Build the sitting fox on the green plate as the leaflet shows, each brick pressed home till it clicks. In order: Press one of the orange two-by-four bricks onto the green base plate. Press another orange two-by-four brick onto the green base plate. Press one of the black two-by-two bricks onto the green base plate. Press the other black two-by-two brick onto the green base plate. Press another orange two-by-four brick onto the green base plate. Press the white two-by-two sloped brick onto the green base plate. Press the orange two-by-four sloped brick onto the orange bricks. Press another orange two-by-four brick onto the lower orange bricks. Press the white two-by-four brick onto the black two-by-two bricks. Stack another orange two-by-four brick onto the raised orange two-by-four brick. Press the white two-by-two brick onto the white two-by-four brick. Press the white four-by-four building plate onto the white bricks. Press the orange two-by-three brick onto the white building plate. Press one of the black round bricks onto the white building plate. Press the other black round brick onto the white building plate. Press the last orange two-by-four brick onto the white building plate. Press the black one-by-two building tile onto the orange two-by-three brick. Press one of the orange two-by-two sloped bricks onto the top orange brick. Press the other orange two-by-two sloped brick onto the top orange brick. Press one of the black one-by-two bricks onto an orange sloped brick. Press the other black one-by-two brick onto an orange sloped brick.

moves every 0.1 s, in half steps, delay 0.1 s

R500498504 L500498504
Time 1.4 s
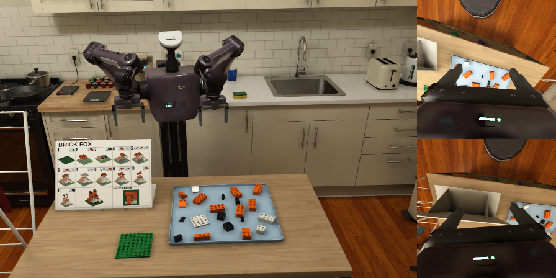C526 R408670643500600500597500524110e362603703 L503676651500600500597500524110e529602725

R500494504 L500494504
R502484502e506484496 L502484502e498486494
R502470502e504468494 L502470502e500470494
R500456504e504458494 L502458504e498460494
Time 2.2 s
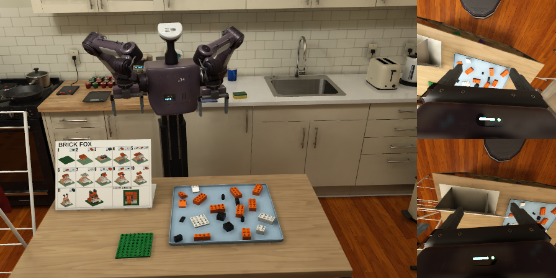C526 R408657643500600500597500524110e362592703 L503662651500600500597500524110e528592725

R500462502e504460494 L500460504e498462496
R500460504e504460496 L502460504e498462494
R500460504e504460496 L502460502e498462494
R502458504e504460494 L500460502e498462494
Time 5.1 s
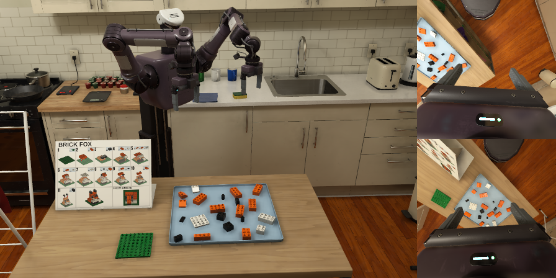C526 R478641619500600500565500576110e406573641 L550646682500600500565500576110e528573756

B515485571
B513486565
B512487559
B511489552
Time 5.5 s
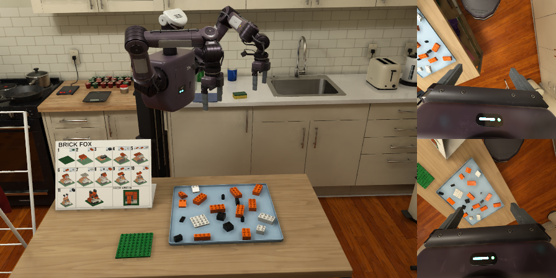C526 R508641622500600500545500590110e434573625 L562646700500600500545500590110e522573769

B509490544
B507492535
B505494527
B503496517
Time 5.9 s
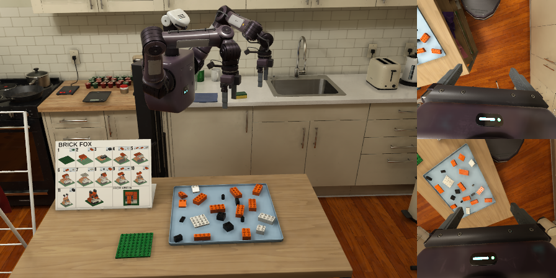C526 R522641627500600500533500594110e447573621 L567646711500600500533500594110e519573774

B501498508
hold
hold
hold
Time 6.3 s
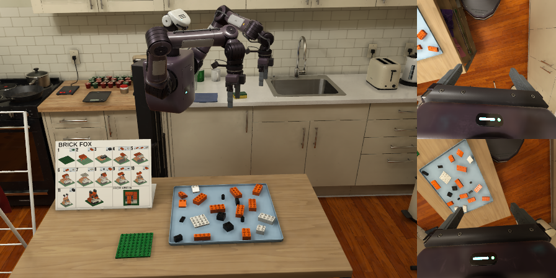C526 R525641628500600500531500595110e449573620 L567646713500600500531500595110e518573774

hold
hold
R496500498
R490502484498498498500
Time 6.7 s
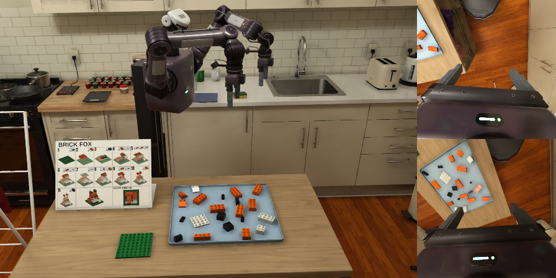C526 R525641628500600500531500595110e449573620 L567646713500600500531500595110e518573774

R480508462496496498500
R467516440494496498500
R457526422492492498500
R447538412492488498500
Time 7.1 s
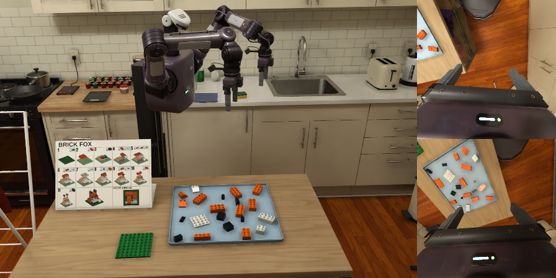C526 R521643620501600498529502596110e444575617 L567646714500600500531500595110e518573774

R435550409492486500500
R425564413492480502500e444538467
R419580425494474506500
R419596443496468508500
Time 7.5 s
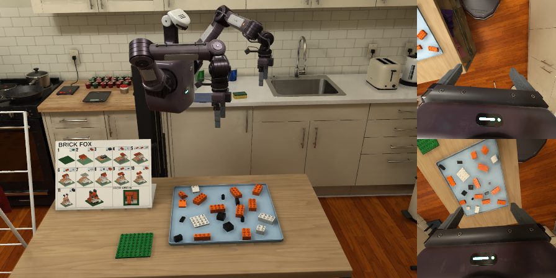C526 R508654600502600493517507598110e432583609 L567646713500600500531500595110e518573774

R424608465498462508500
R432616489502456508500e456580460
R442618513504452508500e468586462
R456614534504448506500e480586468
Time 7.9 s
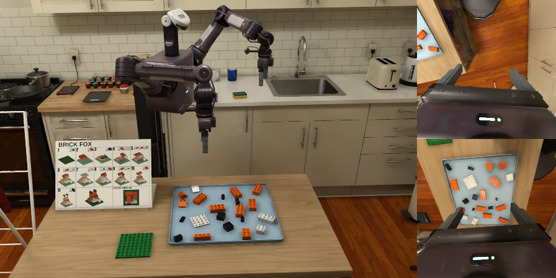C526 R490681591498600493484506598110e418603599 L567646713500600500531500595110e518573774

R470606552506444504500e490584474
R481594564506444502500e500582478
R489578568506446502500e508578480
R497564568506450500500e514570484
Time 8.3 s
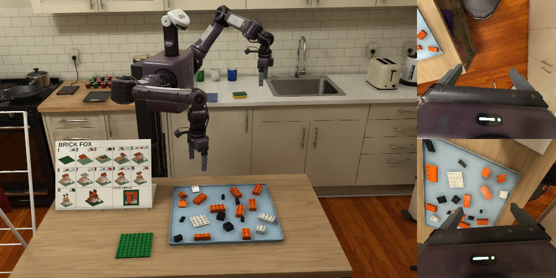C526 R485701601498600497449502586110e416616595 L567646713500600500531500595110e518573774

R499550562504456498500e512562488
R502534552502464496500
R502522542502474498500
R498514528502484500500
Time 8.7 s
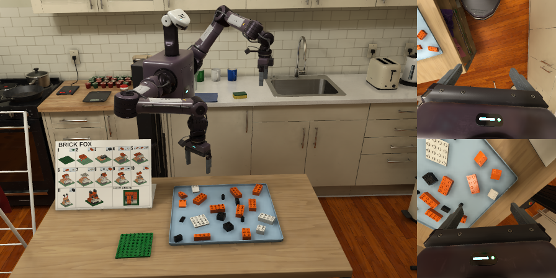C526 R485713614500600499423500564110e418628593 L567646713500600500531500595110e518573774

hold
hold
hold
R498498502
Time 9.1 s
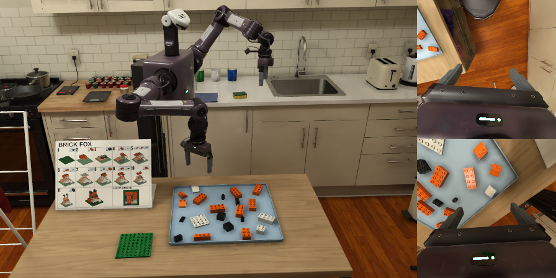C526 R485715617500600500419500558110e419631592 L567646713500600500531500595110e518573774

R498500502500500500460
R498504496500500500460
R498510486500500498460
R498524468
R500536452500500500460
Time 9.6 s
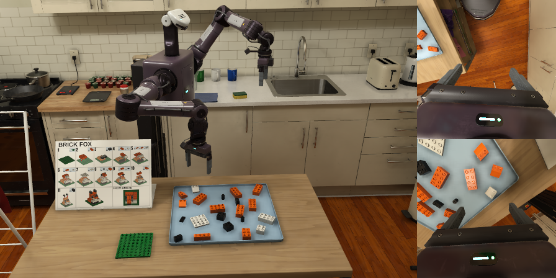C526 R485717614500600500419500558089e418628593 L567646713500600500531500595110e518573774

R499546440500500500460
R499552434500500500469
R497546446
R498538466
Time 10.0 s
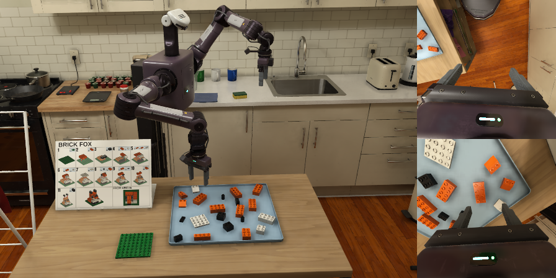C526 R486728601500600501419499559057e419630592 L567646713500600500531500595110e518573774

R500528484
R500522496
R498512502
hold
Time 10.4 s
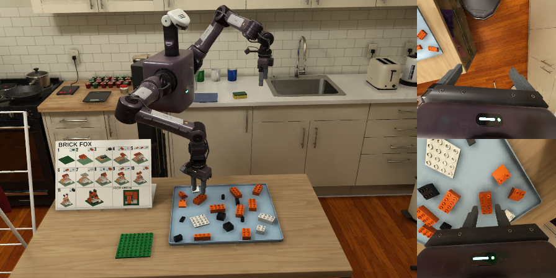C526 R486734597500600500419499558039e419633592 L567646713500600500531500595110e518573774

hold
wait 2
R498496504
R498496506
R498496504
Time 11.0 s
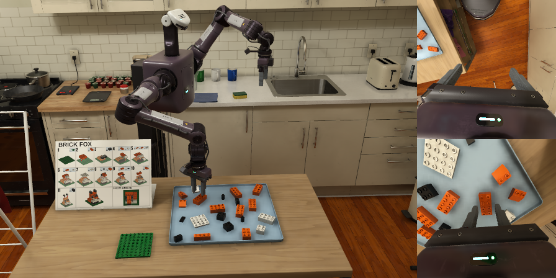C526 R485734597500600500419500559039e419633592 L567646713500600500531500595110e518573774

hold
hold
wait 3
R500504504
R500512504
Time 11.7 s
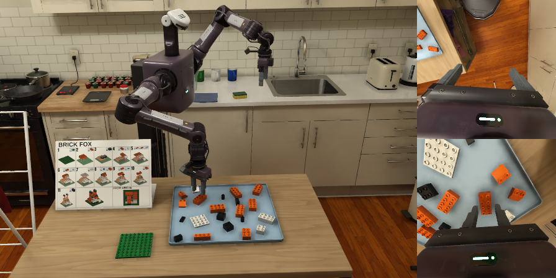C526 R486734598500600500419500559039e419633592 L567646713500600500531500595110e518573774

R502520504
R504524504500498498500
R502520504
R500514502
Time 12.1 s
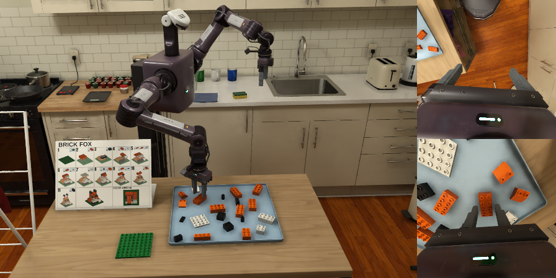C526 R486739598500600501418500558039e420636592 L567646713500600500531500595110e518573774

R498506502498500500500
hold
hold
R500498502500500500461
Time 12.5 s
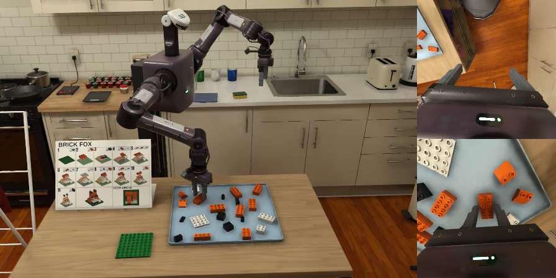C526 R486741598500600500418500558039e421637592 L567646713500600500531500595110e518573774

hold
R498498502
hold
hold
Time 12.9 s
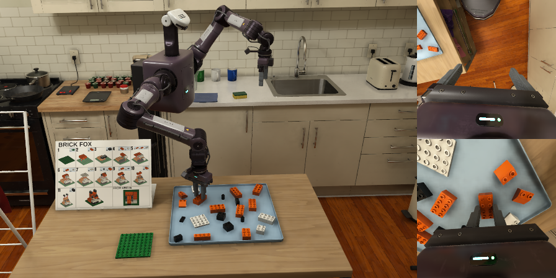C526 R487741598500600500418500558025e421637592 L567646713500600500531500595110e518573774

R498498504
hold
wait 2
R498484502
R498468502
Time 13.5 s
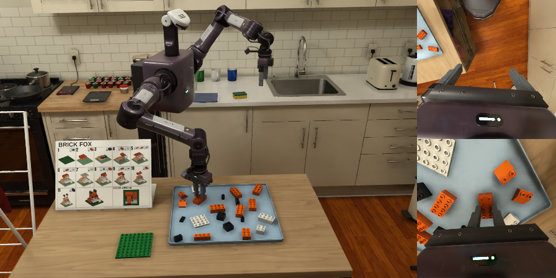C526 R486740598500600500418500558024e421637592 L567646713500600500531500595110e518573774

R496448498500504500500
R488436488500510500500
R468444466500516500500
R449462442500522500500
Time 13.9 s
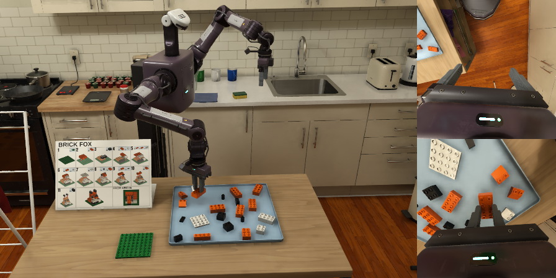C526 R485729596500600500421500562024e419630592 L567646713500600500531500595110e518573774

R435482427500524500500e476432520
R429494419500526500500e476448520
R427498415500528500500
R429498415500526500500
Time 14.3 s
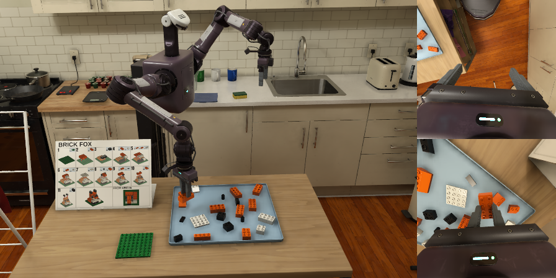C526 R469726576500600500437500578024e412611598 L567646713500600500531500595110e518573774

R429498417500526500500
R427496417498528500500
R427498419498526500500
R427498419498526500500
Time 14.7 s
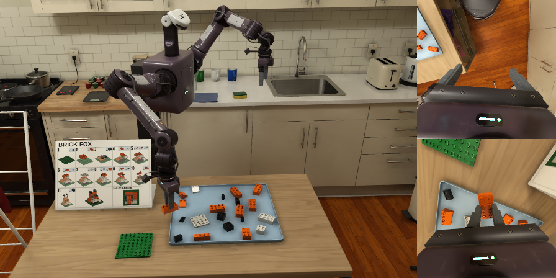C526 R455726560500600500452500588024e411609599 L567646713500600500531500595110e518573774

R429498417500528500500
R429498417500528500500
R429498419498526500500
R429500421498526500500
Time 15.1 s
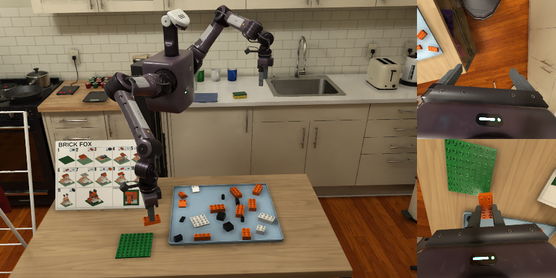C526 R438726539501600500473500596024e412613597 L567646713500600500531500595110e518573774

R435504425500524500500
R443508435498522502500
R462508460498514502500
R482506484498506500500
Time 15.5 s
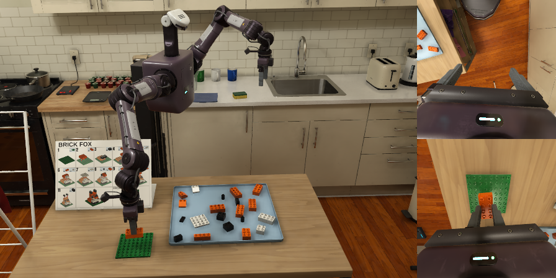C526 R426728525500600500488500599024e416623594 L567646713500600500531500595110e518573774

R490504496498504500500
R492502496
R492502496500502500500
R492506498500504500500
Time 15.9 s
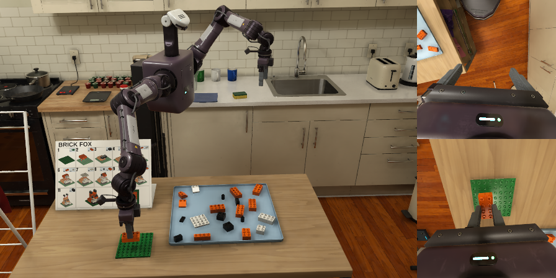C526 R425729523500600500490500599024e417626593 L567646713500600500531500595110e518573774

R492506498500504500500
R492504496500504500500e516518496
R490504498e516512496
R490508498498504500500e510508494
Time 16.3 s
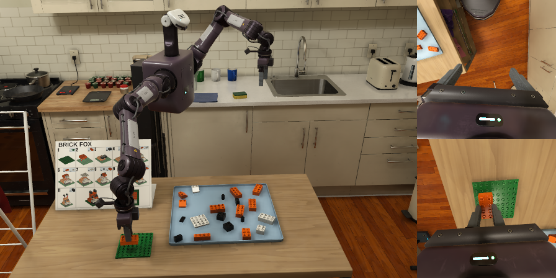C526 R423731520500600500493500600024e420631592 L567646713500600500531500595110e518573774

R492518502498504500500e510502498
R498520504500504500500
R498518506
R500514508
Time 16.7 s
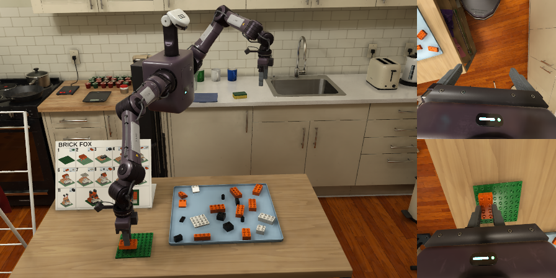C526 R422735520500600500496500600024e422631591 L567646713500600500531500595110e518573774

hold
hold
hold
hold
hold
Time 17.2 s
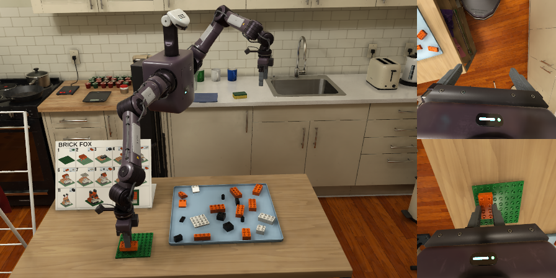C526 R423737520500600500496500600024e423631591 L567646713500600500531500595110e518573774

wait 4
R498500506500498500500
R498506506
R498508506
R500504506
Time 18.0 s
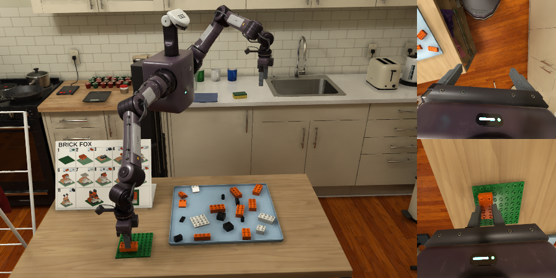C526 R422738520500600501495499600024e424631591 L567646713500600500531500595110e518573774

R498504508
R498504506
R498508506
R498514506
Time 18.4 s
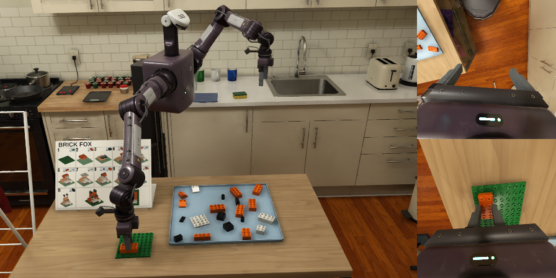C526 R423739520500600500495500600024e425632591 L567646713500600500531500595110e518573774

R498518506
R498522508
R496524508
R498522508
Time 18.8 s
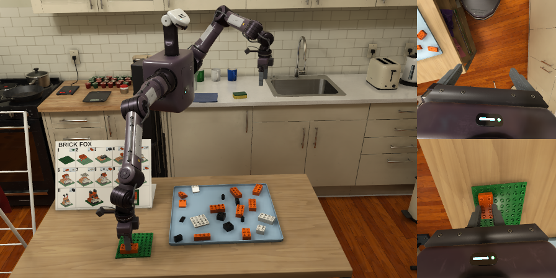C526 R423740520499600500495500600025e426632591 L567646714500600500531500595110e519573774

R496526506500500498500
R496528506e508506498
Re506498498
hold
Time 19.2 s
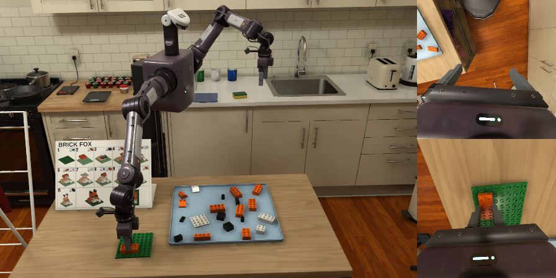C526 R423740520500600499495501600024e428632590 L567646715500600500531500595110e519573774

R498528508
hold
hold
R496512506
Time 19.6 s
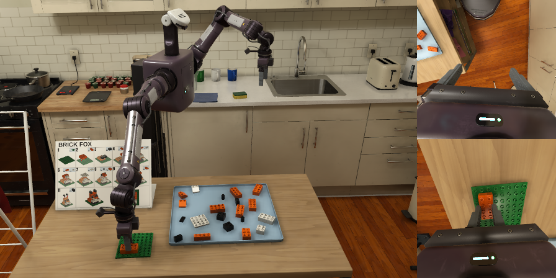C526 R423740520500600499495501600024e428632590 L567646715500600500531500595110e519573773

R496498506502500500510
R498496506502500500508
R498494508
hold
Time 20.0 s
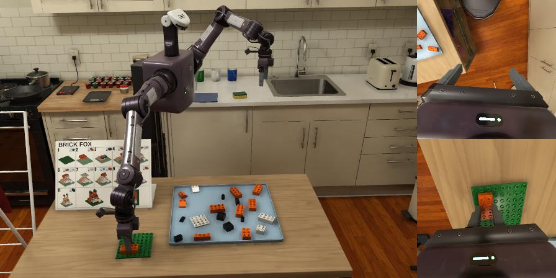C526 R423740519500600500495500600024e427630591 L567646712500600501531500595110e518573774

hold
hold
R498494506
R498484504500498500500
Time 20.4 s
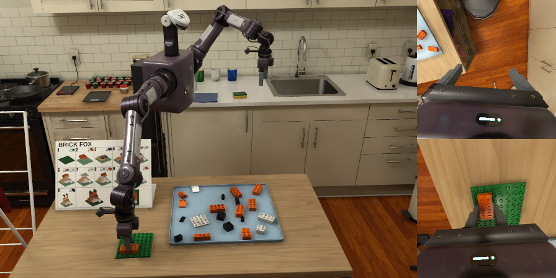C526 R423740520500600500495500600032e426629591 L567646713500600500531500595110e518573774

R502472506500494500538
R514458516500484500500
R524448526500476500500
R536450536498472500500
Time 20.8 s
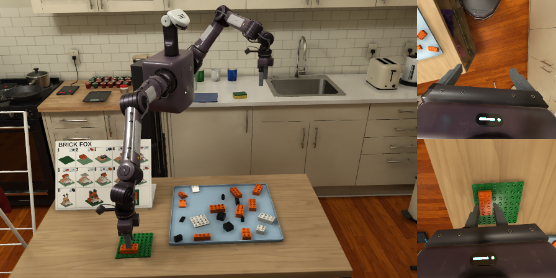C526 R425734521500600500486499599032e426620592 L567646713500600500531500595110e518573774

R550464546500468500500
R560474551500464500500
R564480551500462500500
R566482551500464500500e534458512
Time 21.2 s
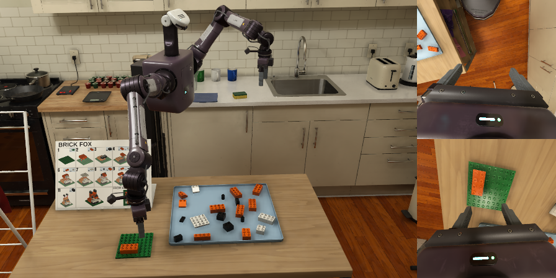C526 R437727531500600500462500593070e429607595 L567646713500600500531500595110e518573774

R567482553500464500500
R567480553502464498500
R566480551502464498500
R566482551500464500500
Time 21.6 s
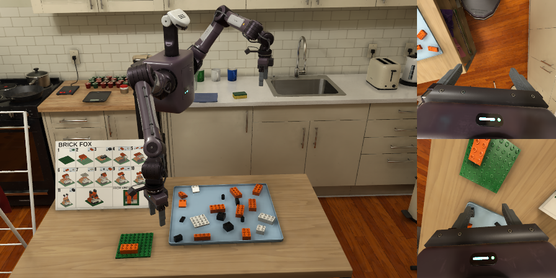C526 R452723541500600500438500579070e436598598 L567646713500600500531500595110e518573774

R567482553500464500500
R567482553500464500500
R566480551500464500500e542476518
R566480551500462500500e544478518
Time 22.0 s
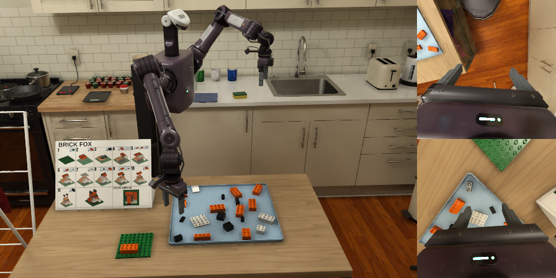C526 R467720552500600500419500558070e443592602 L567646713500600500531500595110e518573774

R566482551500464500500e526484512
R566482551500464498500e508494506
R566480551500464498500e502500502
R566482551500464500500e500506496
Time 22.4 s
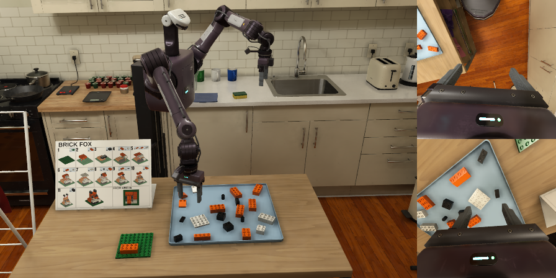C526 R480717562500600500407500537070e446589604 L567646713500600500531500595110e518573774

R564482551500464500500e508508494
R566486551500464500500e518510494
R567492553500464500500e530512496
R558506547502466500500e532520492
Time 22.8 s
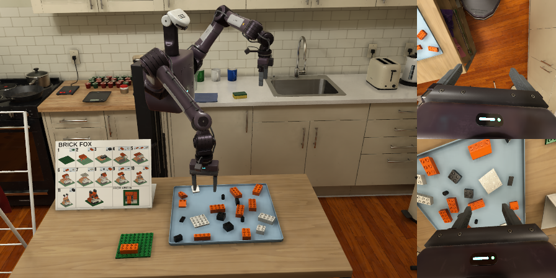C526 R495713572500600500400500510070e447590604 L567646713500600500531500595110e518573774

R546522538502470500500e538526492
R528530524500480500500
R510530510500490498500
R500518502
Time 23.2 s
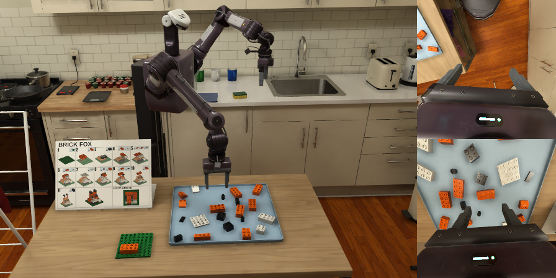C526 R506718580499600500401500487070e455595602 L567646713500600500531500595110e518573774

R496506502
hold
hold
hold
